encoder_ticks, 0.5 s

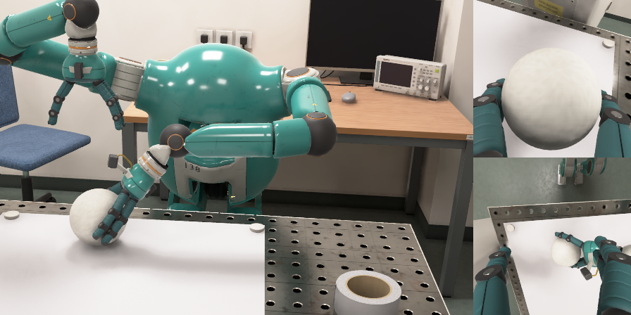R joints 132 85 -66 112 118 -108 -28, 429 -242 239, 1 0 -100, 0 100 0, 126, tips 0 -75 146, 12 74 147, -12 74 147. L joints 113 34 -76 93 -107 45 -68, 534 -192 54, 24 -66 -71, -93 -36 2, 126, tips 0 76 145, 12 -75 146, -12 -75 146. Torso joints 349. Camera 1735 156 649, -94 -5 -34, -6 100 4
3550,3016,1298,3317,3393,820,1733,126,0,-75,146,12,74,147,-12,74,147,3337,2429,1187,3107,829,2559,1272,126,0,76,145,12,-75,146,-12,-75,146,349

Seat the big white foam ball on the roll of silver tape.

3550,3016,1298,3317,3393,820,1733,126,0,-75,146,12,74,147,-12,74,147,3337,2430,1187,3108,828,2560,1273,114,0,67,145,12,-64,147,-12,-64,147,349
